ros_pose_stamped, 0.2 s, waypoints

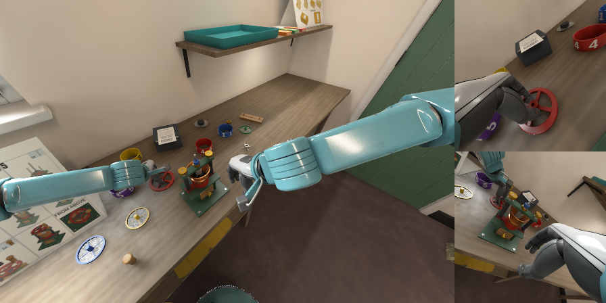R 404 -36 150, 0 0 -100, 88 48 0, 38, tips 15 21 124, 23 73 126, 6 73 125. L 517 266 17, 11 -18 -98, -84 -54 1, 7, tips 15 -32 124, 15 -64 125, 6 -44 67. Base. Head 0 45. Camera 166 0 524, 71 0 -71, 0 -100 0
right_pose: {position: {x: 0.4036, y: -0.0361, z: 0.1496}, orientation: {x: 0.512, y: 0.859, z: -0.002, w: 0.001}}
right_gripper: {position: 0.0375}
right_thumb: {thumb_x: 0.0151, thumb_y: 0.0208, thumb_z: 0.1245}
right_index: {index_x: 0.0234, index_y: 0.0733, index_z: 0.1257}
right_middle: {middle_x: 0.0064, middle_y: 0.0734, middle_z: 0.1254}
left_pose: {position: {x: 0.5168, y: 0.2660, z: 0.0170}, orientation: {x: 0.872, y: -0.478, z: 0.089, w: 0.052}}
left_gripper: {position: 0.0071}
left_thumb: {thumb_x: 0.0150, thumb_y: -0.0317, thumb_z: 0.1243}
left_index: {index_x: 0.0154, index_y: -0.0638, index_z: 0.1253}
left_middle: {middle_x: 0.0060, middle_y: -0.0439, middle_z: 0.0674}
base: {forward: 0.0000, left: 0.0000, turn_left: 0.000}
head: {pan: 0.001, tilt: 0.785}

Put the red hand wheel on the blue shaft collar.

right_pose: {position: {x: 0.4034, y: -0.0361, z: 0.1497}, orientation: {x: 0.512, y: 0.859, z: -0.002, w: 0.001}}
right_thumb: {thumb_x: 0.0152, thumb_y: 0.0208, thumb_z: 0.1245}
right_index: {index_x: 0.0233, index_y: 0.0733, index_z: 0.1257}
right_middle: {middle_x: 0.0063, middle_y: 0.0735, middle_z: 0.1253}
left_pose: {position: {x: 0.5147, y: 0.2690, z: 0.0390}, orientation: {x: 0.869, y: -0.484, z: 0.092, w: 0.051}}
left_gripper: {position: 0.0000}
left_thumb: {thumb_x: 0.0161, thumb_y: -0.0415, thumb_z: 0.1217}
left_index: {index_x: 0.0166, index_y: -0.0545, index_z: 0.1226}
left_middle: {middle_x: 0.0060, middle_y: -0.0438, middle_z: 0.0652}
base: {forward: 0.0000, left: -0.0002, turn_left: 0.000}
